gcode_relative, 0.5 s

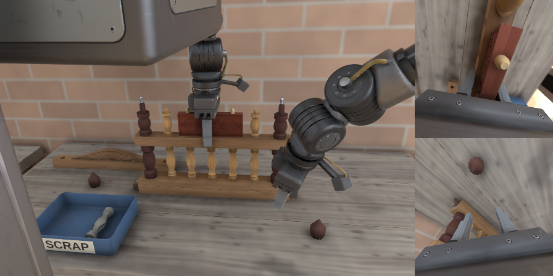R 400 -245 93, 36 22 -91, -91 32 -28, 52. L 510 -50 159, 0 0 -100, -99 -12 0, 36. Camera -212 -256 495, 88 26 -41, 26 -96 -4

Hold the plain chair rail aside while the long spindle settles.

T1 G91 G1 X-10.1 Y-58.4 Z-25.1 A-11.0 B17.3 C11.5 S51.9
T2 G91 G1 X0.0 Y0.0 Z0.0 A0.0 B0.0 C0.0 S0.0
